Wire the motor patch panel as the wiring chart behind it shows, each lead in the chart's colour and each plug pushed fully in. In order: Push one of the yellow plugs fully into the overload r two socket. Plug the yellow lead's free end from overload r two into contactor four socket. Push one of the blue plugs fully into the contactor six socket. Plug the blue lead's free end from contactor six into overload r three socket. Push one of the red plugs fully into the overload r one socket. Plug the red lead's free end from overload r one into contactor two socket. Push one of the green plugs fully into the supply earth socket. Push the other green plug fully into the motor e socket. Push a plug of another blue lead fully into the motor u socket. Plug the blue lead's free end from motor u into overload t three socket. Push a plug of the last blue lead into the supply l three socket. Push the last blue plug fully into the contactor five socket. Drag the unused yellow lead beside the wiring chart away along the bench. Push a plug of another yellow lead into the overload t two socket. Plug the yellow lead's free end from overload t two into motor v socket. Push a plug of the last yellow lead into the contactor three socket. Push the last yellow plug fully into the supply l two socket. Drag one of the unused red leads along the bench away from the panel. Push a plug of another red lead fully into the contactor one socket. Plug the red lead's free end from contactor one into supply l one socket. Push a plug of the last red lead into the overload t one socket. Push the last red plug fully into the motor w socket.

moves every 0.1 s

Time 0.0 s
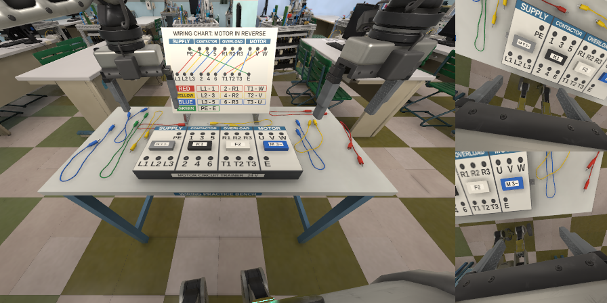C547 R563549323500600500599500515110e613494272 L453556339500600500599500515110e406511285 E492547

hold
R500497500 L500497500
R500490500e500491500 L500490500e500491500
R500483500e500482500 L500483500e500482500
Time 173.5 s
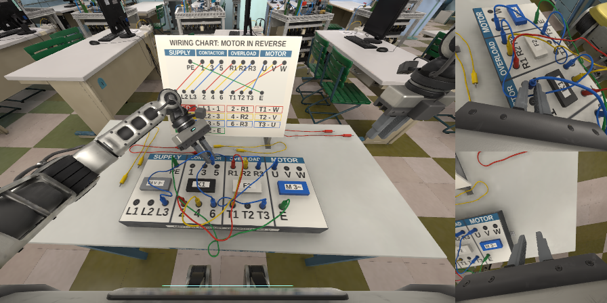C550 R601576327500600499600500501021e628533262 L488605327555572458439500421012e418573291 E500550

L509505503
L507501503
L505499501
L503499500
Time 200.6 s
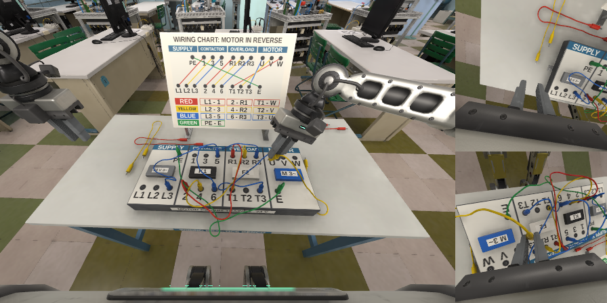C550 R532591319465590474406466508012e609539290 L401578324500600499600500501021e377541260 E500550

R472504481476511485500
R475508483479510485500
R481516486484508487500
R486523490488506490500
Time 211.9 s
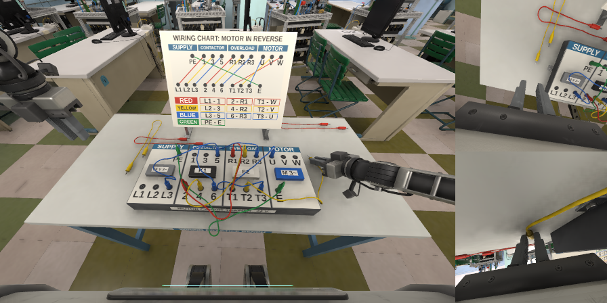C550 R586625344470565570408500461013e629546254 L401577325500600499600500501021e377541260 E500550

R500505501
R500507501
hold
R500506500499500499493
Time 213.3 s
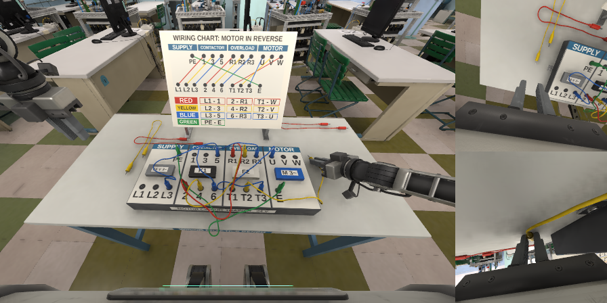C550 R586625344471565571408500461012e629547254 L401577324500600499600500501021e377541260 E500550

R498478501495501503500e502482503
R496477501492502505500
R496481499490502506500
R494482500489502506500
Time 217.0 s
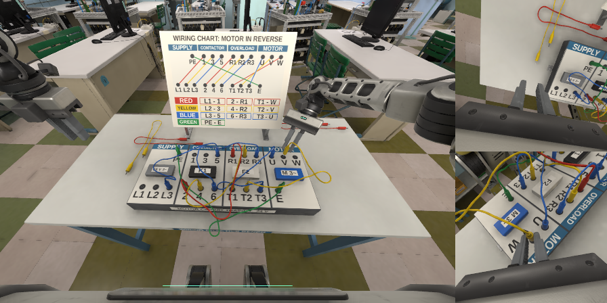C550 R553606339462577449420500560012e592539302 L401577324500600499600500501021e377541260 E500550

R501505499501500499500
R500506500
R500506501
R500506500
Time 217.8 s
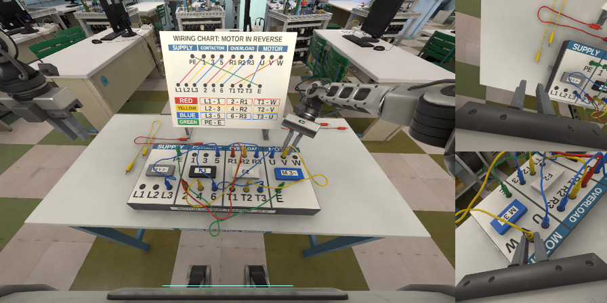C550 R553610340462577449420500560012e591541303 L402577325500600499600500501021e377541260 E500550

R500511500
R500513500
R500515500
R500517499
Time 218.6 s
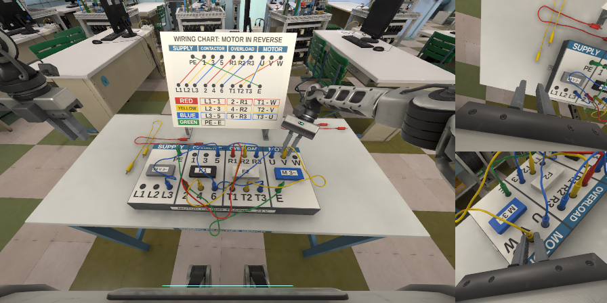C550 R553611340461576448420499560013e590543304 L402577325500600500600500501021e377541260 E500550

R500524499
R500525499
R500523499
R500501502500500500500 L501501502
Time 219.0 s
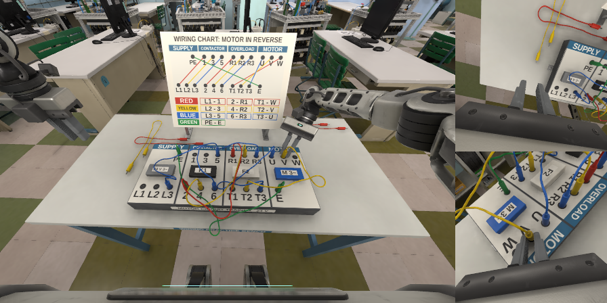C550 R553613340461576448420500560013e589544304 L402577325500600500600500501021e377541261 E500550

hold
hold
hold
hold
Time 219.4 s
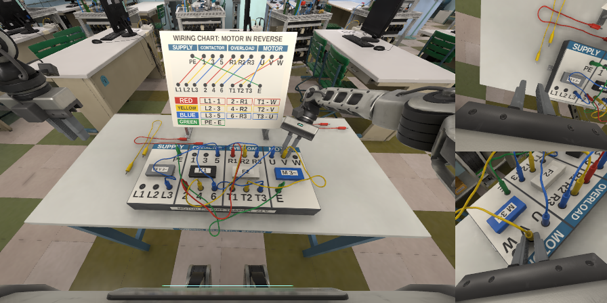C550 R553613340461576447420500560012e589544304 L402577325500600499600500501021e377541260 E500550

hold
hold
R500500501
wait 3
R500499502500500500510
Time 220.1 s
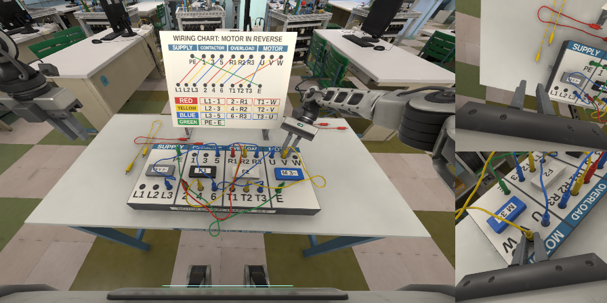C550 R553613340461576448420500560012e589544303 L402577324500600499600500501021e377541260 E500550

R500499501500500500509
R500500501
hold
hold
R500500500
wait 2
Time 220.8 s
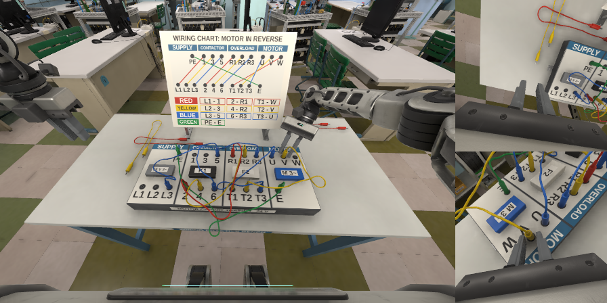C550 R553613340461576448420500560021e589544303 L402577324500600499600500501021e377541260 E500550

R502497502
R503494504
R505488507501499501500
R508484509502497502500
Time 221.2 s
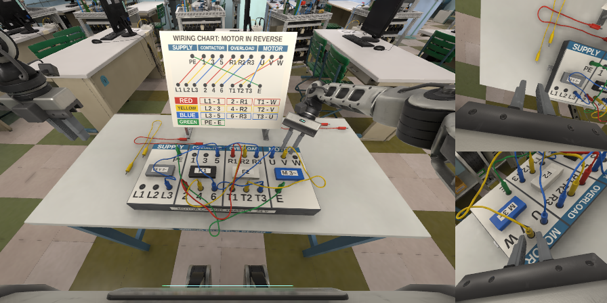C550 R555609342461576448419499559021e588543304 L402577324500600499600500501021e377541260 E500550

R511481509505494503500
R511481507507489505500
R511482504511483508500
R510485500514479510500
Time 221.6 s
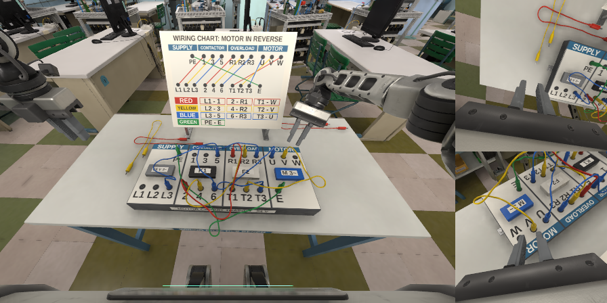C550 R559601345463579451410484541021e590539304 L402577324500600499600500501021e377541260 E500550

R509487497515477511500
R509488496515475511500
R509488497515474511500
R509488497515474510500
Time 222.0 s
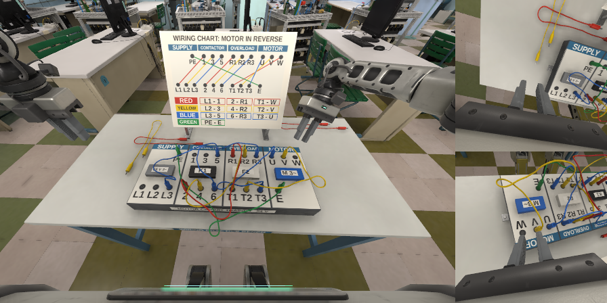C550 R563596343467584456407464501021e597534300 L402577324500600499600500501021e377541260 E500550

R509488497515474510500
R509489496514473510500
R509489496514472509500
R510491495514472508500e513492490
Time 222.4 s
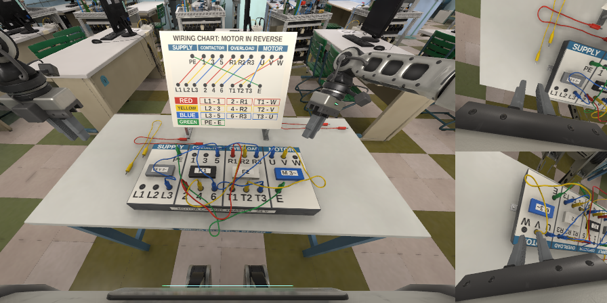C550 R567591342472588463421457457021e604531295 L402577324500600499600500501021e377541260 E500550

R512492495513472508500e513492488
R513494495512472507500
R514496494512472507500
R514496494512471507500
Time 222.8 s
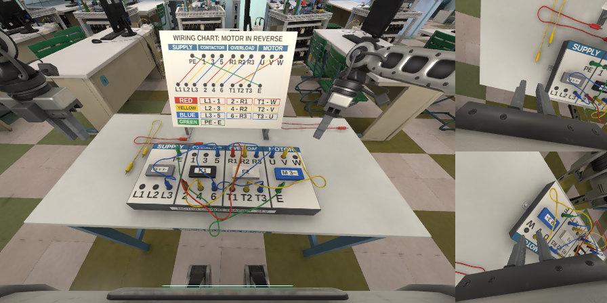C550 R572589340476592468447460426021e609529290 L402577324500600499600500501021e377541260 E500550

R514497494512471506500
R514497494511471505500
R515497493511470505500
R515497493510470504500
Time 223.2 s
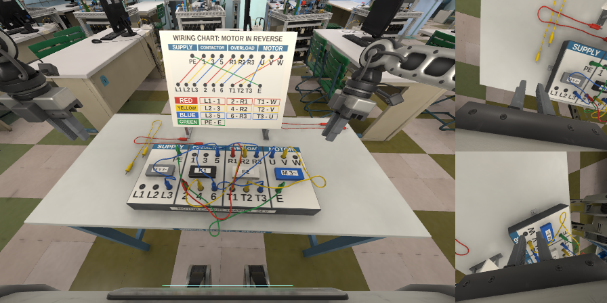C550 R579587337481595475493473404021e615529284 L402577324500600499600500501021e377541260 E500550

R515497494510470504500
R514496494510469504500
R514497493509469503500e510497485
R514497494509470502500e509496486
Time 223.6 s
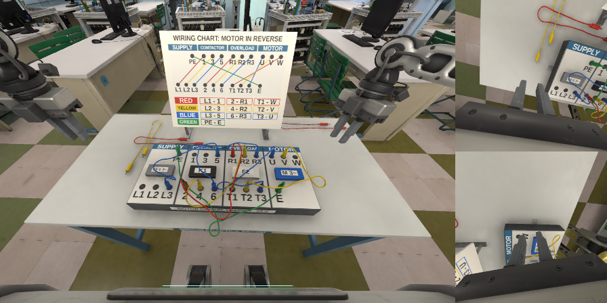C550 R585586334486597482537488408021e619529278 L402577324500600499600500501021e377541260 E500550

R515496494508470501500
R515496494508469501500
R515497494508468501500
R514497494507469500500
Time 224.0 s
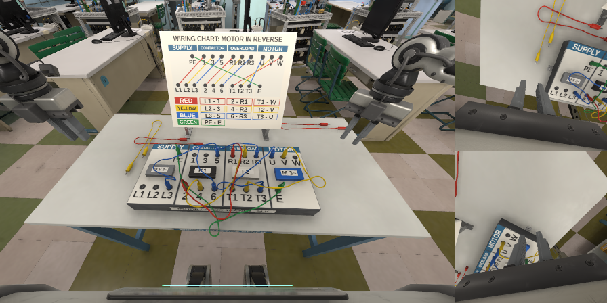C550 R592585332492599489574499433021e623529272 L402577324500600499600500501021e377541260 E500550

R514496494507469499500
R514496494507469499500
R515496494506469499500
R514495494505470498500
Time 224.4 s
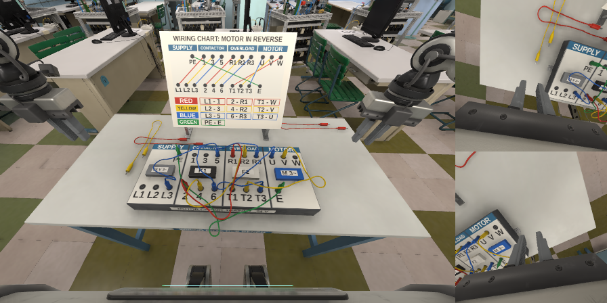C550 R598583329497600496596502473021e626529266 L402577324500600499600500501021e377541260 E500550

R512493495504474498500
R509490496503479498500
R506489497502486498500
R503489498501492499500
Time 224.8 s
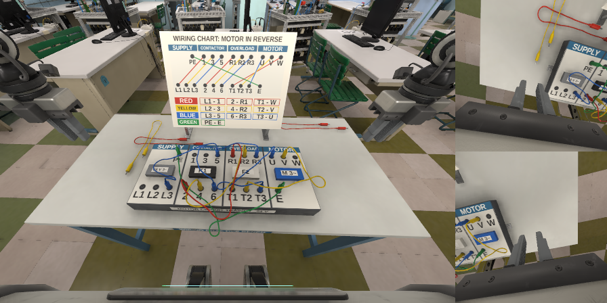C550 R601579327500600500600500500021e628529261 L402577324500600499600500501021e377541260 E500550

R502493499
R501496500
hold
hold
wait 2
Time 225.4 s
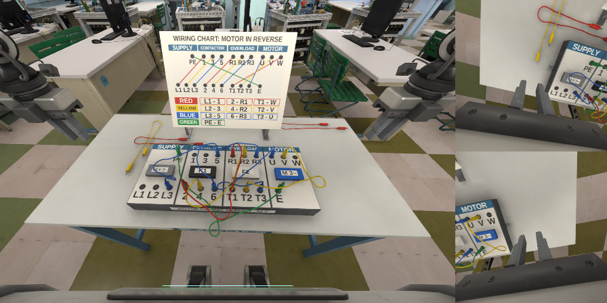C550 R601577327500600500600500501021e628529261 L402577324500600499600500501021e377541260 E500550

B501500500
B502500500
B503500500
B504500500
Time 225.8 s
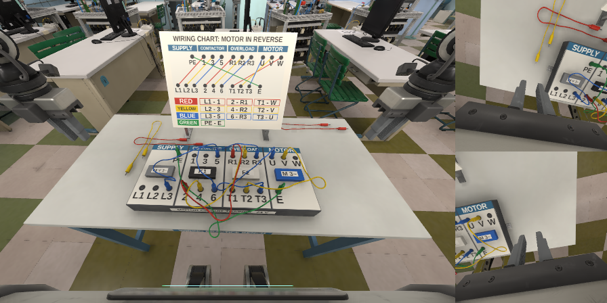C550 R601577327500600500600500501021e628529261 L402577324500600499600500501021e377541259 E500550

B506500500
B507500500
B507500500
B508500500
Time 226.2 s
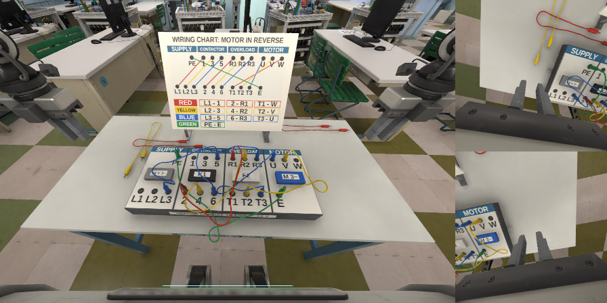C550 R601577327500600500600500501021e628529261 L402577324500600499600500501021e377541259 E500550

B509500500
B510500500
B510500500
B510500500
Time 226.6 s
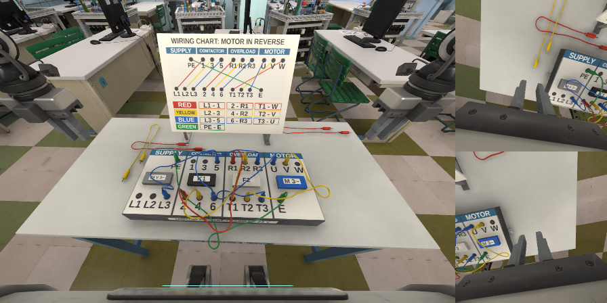C550 R601577327500600500600500501021e628529261 L402577324500600499600500501021e377541259 E500550

B510500500
B511500500
B511500500
B511500500
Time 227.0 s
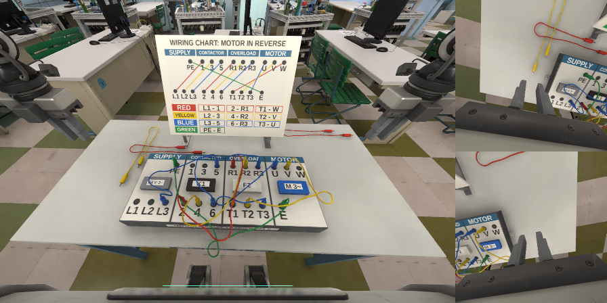C550 R601577327500600500600500501021e628529261 L402577324500600499600500501021e377541260 E500550

B510500500
B510500500
B510500500
B510500500
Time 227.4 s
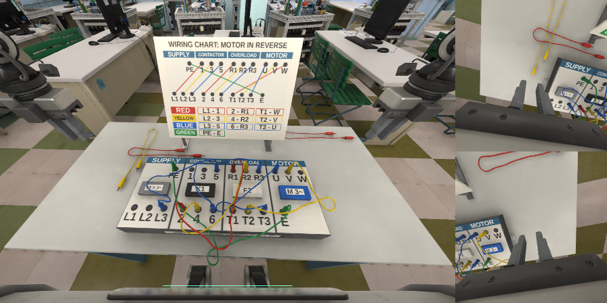C550 R601577327500600500600500501021e628529260 L402577324500600499600500501021e377541259 E500550

B509500500
B508500500
B507500500
B506500500
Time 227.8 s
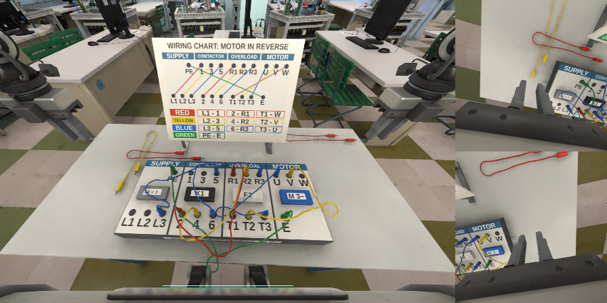C550 R601577327500600500600500501021e628529261 L402577324500600499600500501021e377541259 E500550

B505500500
B504500500
B503500500
B503500500
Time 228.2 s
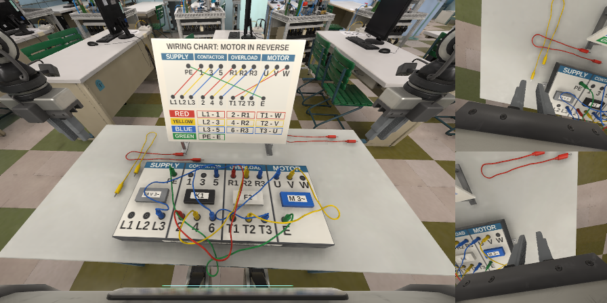C550 R601577327500600500600500501021e628529261 L402577324500600499600500501021e377541260 E500550

hold
hold
hold
hold
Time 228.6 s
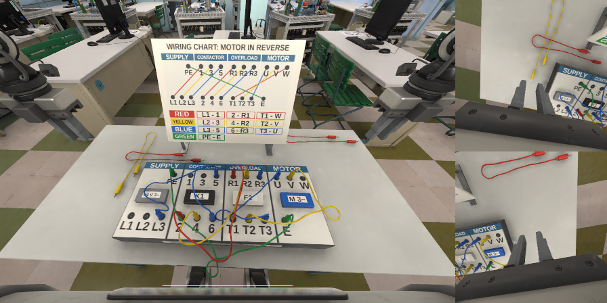C550 R601577327500600500600500501021e628529261 L402577324500600499600500501021e377541260 E500550

hold
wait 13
L500500499499497500500
L501501499498494500500
L501503498497488501500
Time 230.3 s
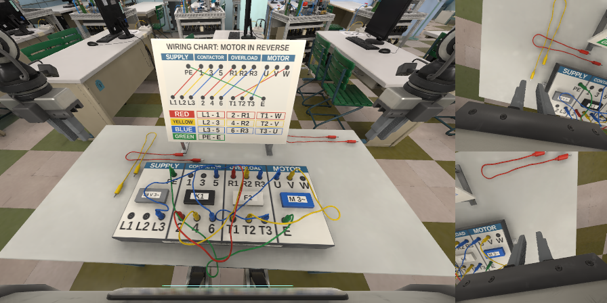C550 R601577327500600500600500501021e628529261 L402577324500600498600500505021e377541260 E500550

L501505496495481501500
L502508495494475502500
L502509494493472503500
L503510494492470504500e503501507
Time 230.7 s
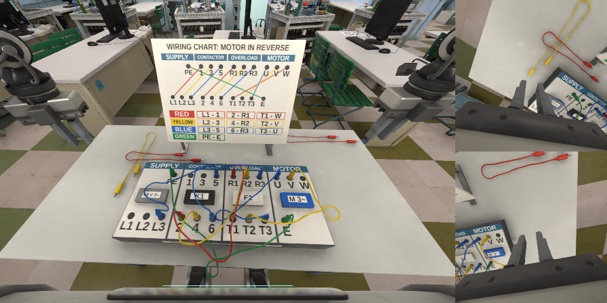C550 R601577327500600500600500501021e628529261 L402580322499599490592504538021e378543262 E500550

L502509494492469504500e502497506
L502509494493469506500
L503509494493470507500e503499507
L503510494493470507500e503498507
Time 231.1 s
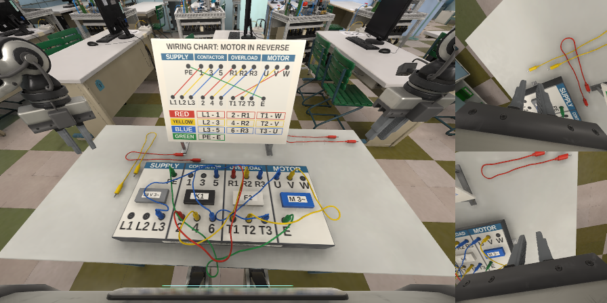C550 R601577327500600500600500501021e628529261 L403584320499598479570515570021e379542265 E500550

L502509495493470508500e502494506
L502509494492470509500e503497507
L502509494493470510500e503497507
L502510494493471511500e503496507
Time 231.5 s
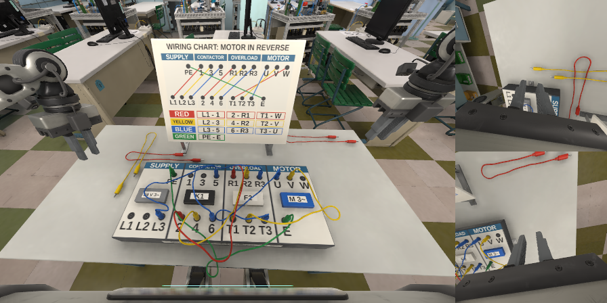C550 R601577327500600500600500501021e628529261 L405589317499594467525533591021e380541268 E500550

L502509495493471512500e504495509
L502509496493471513500e504495508
L502509496493472514500e505497509
L501510496493472515500e505495509
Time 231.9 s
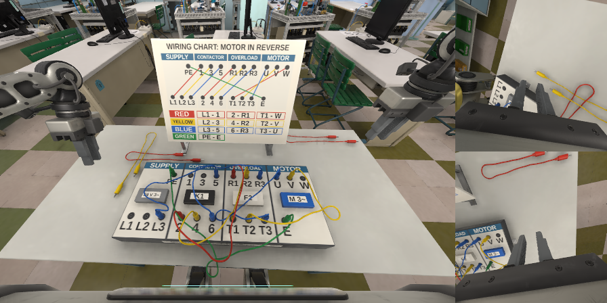C550 R601577327500600500600500501021e628529261 L405592315498590456480543588021e382539272 E500550

L501510496493473515500e506495511
L501509496494473516500e506495511
L502509496494474517500e506497509
L502509496494474518500e508494513
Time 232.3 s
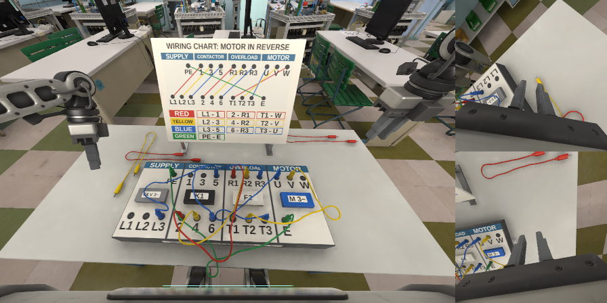C550 R601577327500600500600500501021e628529261 L406596313497584446438541567021e385537276 E500550

L501510496493475518500e508496511
L501509497493475519500e509496512
L501510496493476520500e510498512
L501510497494477520500e510499512
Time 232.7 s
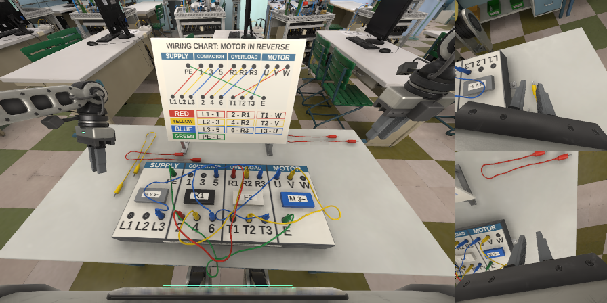C550 R601577327500600500600500501021e628528261 L406600312496578437412527539021e389535282 E500550

L501512496495479519500e510499512
L501515497496483516500
L501516498497488512500
L500517499498493507500
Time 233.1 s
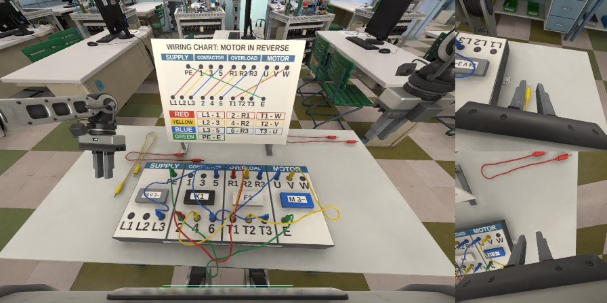C550 R601577327500600500600500501021e628529261 L407607311496571430400503509021e392537286 E500550

L500515500499497504500
L500511500
L500506500
hold
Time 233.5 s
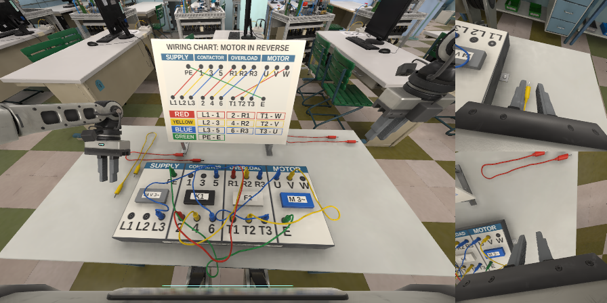C550 R601577327500600500600500501021e628529261 L407612311495570429400500506021e394540288 E500550

hold
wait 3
L500505499
L500511499
L500521499
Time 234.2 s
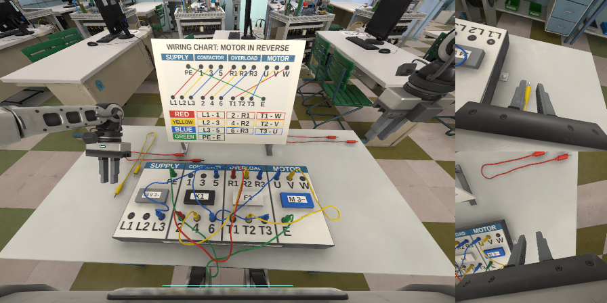C550 R601577327500600500600500501021e628529261 L407614310495570429400500507021e394541288 E500550

L500527500
L500527499
L500522499
L500514500
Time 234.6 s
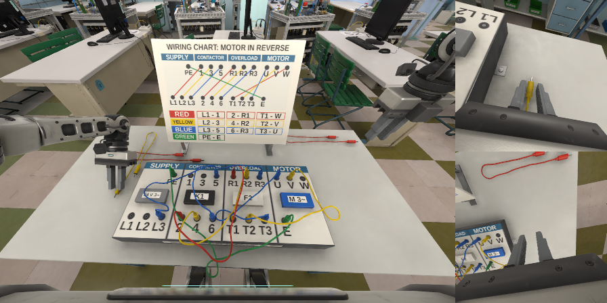C550 R601577327500600500600500501021e628529261 L407625310495570429400500507021e398547290 E500550

L500507500
hold
hold
L501501500500500500479
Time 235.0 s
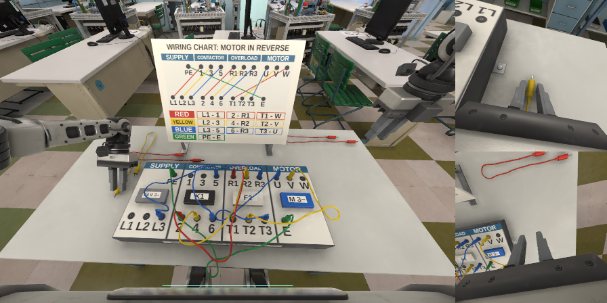C550 R601577327500600500600500501021e628529261 L407626310495570429400500507021e398548290 E500550

hold
hold
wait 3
L499498500
L496495501501500500500
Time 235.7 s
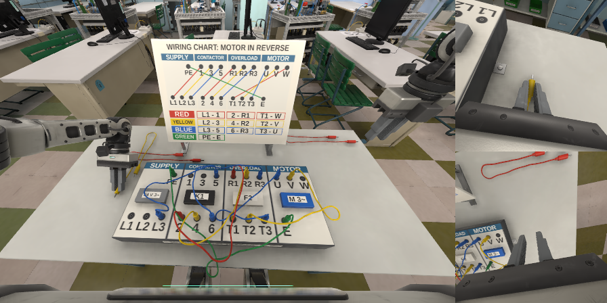C550 R601577327500600500600500501021e628529261 L407626310495570429400500507012e398548290 E500550

L489492502502500501500
L481492503504500501500
L469491505507499502500
L460491507509499503500
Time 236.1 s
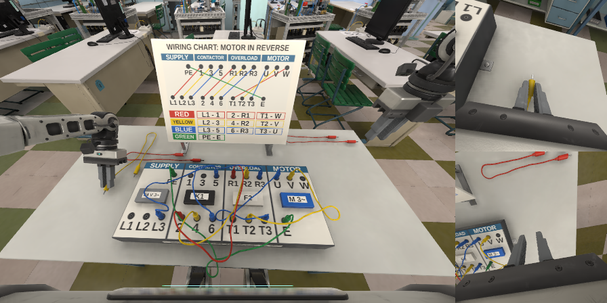C550 R601577327500600500600500501021e628529261 L396622312494575435400497506012e394544287 E500550

L451493509511499503500
L446496510512499504500
L443497511513499504500
L444496511513499504500
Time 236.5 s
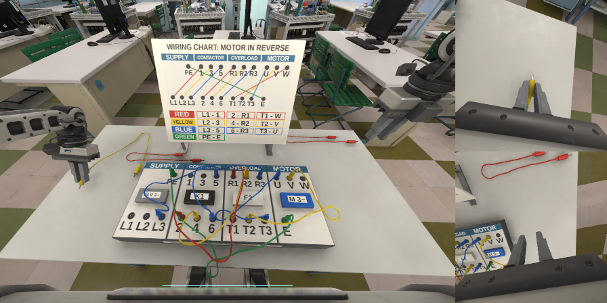C550 R601577327500600500600500501021e628529261 L377620315491584447400492503012e388541281 E500550

L452492510513499503500
L462487508513499503500
L478480506513499504500e484483478
L494473504513499503500e481478472
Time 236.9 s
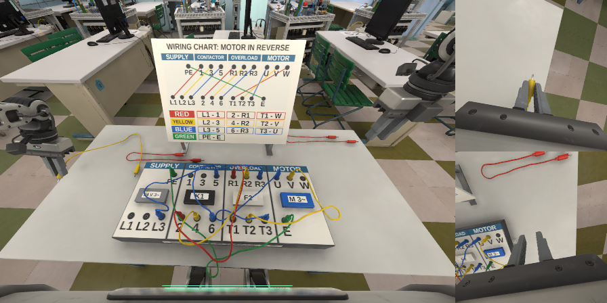C550 R602577327500600500600500501021e628529261 L360613319487593466401486499012e383537274 E500550

L511465502513499503500
L524460499512498502500
L533461498512498502500
L539467497513498502500
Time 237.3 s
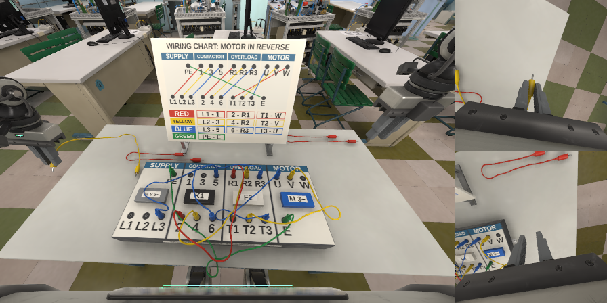C550 R601577327500600500600500501021e628529261 L371597319484597484402482494012e376530259 E500550

L544475497513498501500
L548483496512498501500
L552492496512498501500
L556497496513499501500
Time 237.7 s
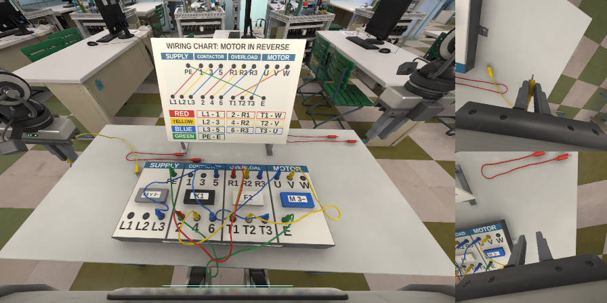C550 R601577327500600500600500501021e628529261 L391591317481598502403482487012e374530250 E500550

L557500495513499500500
L557500495512498500500
L557500495512498500500e505494518
L557500495513498500500e507491524
